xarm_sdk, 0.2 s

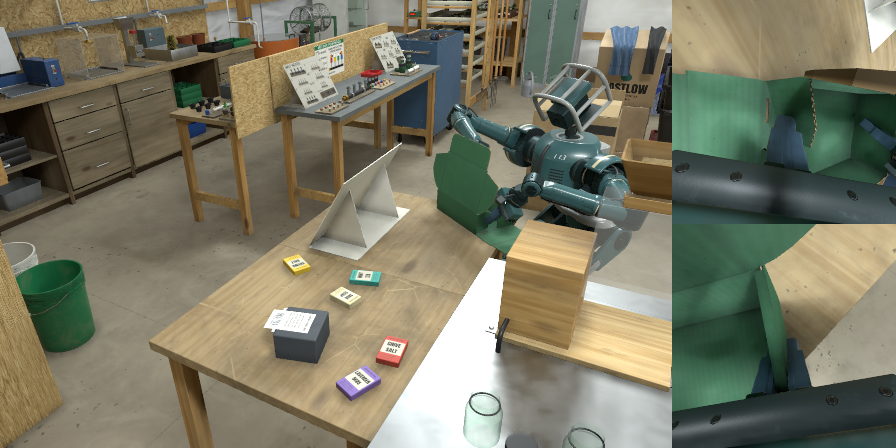R 506 -60 833, 51 1 -86, 2 -100 0, 9. L 516 182 847, 31 -53 -78, -14 -84 52, 0. Base. Camera 1579 1503 1696, -31 -83 -46, -93 37 -4
right.set_servo_cartesian([505.9, -59.8, 832.9, -179.7, -30.5, 0.9])
right.set_gripper_position(69)
left.set_servo_cartesian([515.8, 181.5, 847.0, 146.5, -19.8, 3.3])
left.set_gripper_position(0)
base.move(0.0, 0.0, 0.0)

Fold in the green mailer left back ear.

right.set_servo_cartesian([506.2, -60.1, 828.9, -179.8, -30.6, 0.5])
right.set_gripper_position(1)
left.set_servo_cartesian([530.6, 146.2, 846.9, 160.2, -24.3, 1.7])
left.set_gripper_position(1)
base.move(0.1, -0.1, 0.0)
